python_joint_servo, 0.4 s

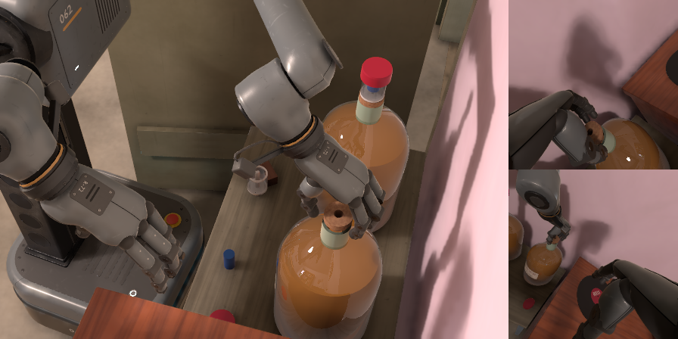R joints -4 83 48 122 90 -98 27, 431 -427 456, 0 0 -100, 100 0 0, 96, tips 17 -13 122, 29 106 124, 6 107 125, -18 107 121. L joints 108 2 -73 34 -111 73 -128, 638 -222 333, 5 2 -100, -100 8 -5, 51, tips 16 -13 123, 27 -80 124, 6 -80 124, -16 -80 121. Torso joints 576. Camera 724 -774 1182, -21 56 -80, 93 36 0
right.servo_j([-0.066, 1.450, 0.832, 2.134, 1.568, -1.715, 0.464])
right.gripper.move(0.096)
right.move_thumb(0.017, -0.013, 0.122)
right.move_index(0.029, 0.106, 0.124)
right.move_middle(0.006, 0.107, 0.125)
right.move_ring(-0.018, 0.107, 0.121)
left.servo_j([1.886, 0.041, -1.265, 0.599, -1.945, 1.276, -2.232])
left.gripper.move(0.051)
left.move_thumb(0.016, -0.013, 0.123)
left.move_index(0.027, -0.080, 0.124)
left.move_middle(0.006, -0.080, 0.124)
left.move_ring(-0.016, -0.080, 0.121)
torso.move(0.576)

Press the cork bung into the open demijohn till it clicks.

right.servo_j([-0.066, 1.450, 0.832, 2.133, 1.568, -1.715, 0.463])
left.servo_j([1.892, 0.093, -1.241, 0.637, -1.914, 1.298, -2.246])
left.move_thumb(0.016, -0.012, 0.123)
left.move_index(0.027, -0.079, 0.124)
left.move_middle(0.006, -0.080, 0.125)
